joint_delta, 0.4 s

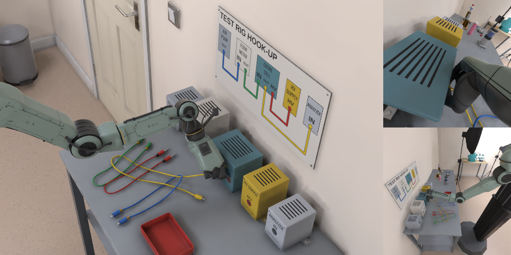R joints 15 37 61 -31 -86 90, 720 -268 44, 22 6 -97, -19 -98 -10, 0, tips 20 42 128, 24 68 132, 8 54 76, -14 52 67. Torso joints 732. Base. Camera -99 -1202 1366, 45 59 -67, 80 -60 1

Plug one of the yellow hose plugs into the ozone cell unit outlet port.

R499503497500501500501t506522487i505477484m500500500r500500500 B500500500
